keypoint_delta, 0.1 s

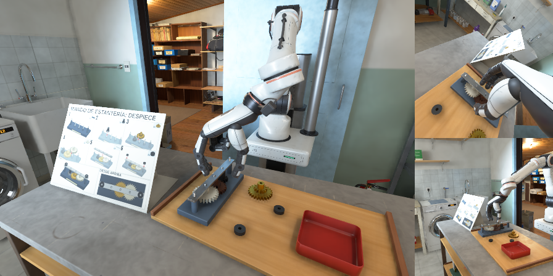R 34 313 520, 1 100 -2, -95 1 32, 60, tips 21 26 176, 34 107 178, 9 107 178, -14 58 92, -30 57 82. Base. Camera 1306, -1 38 92, 100 2 0

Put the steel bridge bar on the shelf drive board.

R487491528501500492501499516t500500500i500500500m500500500r500499501l500499502 B500500500
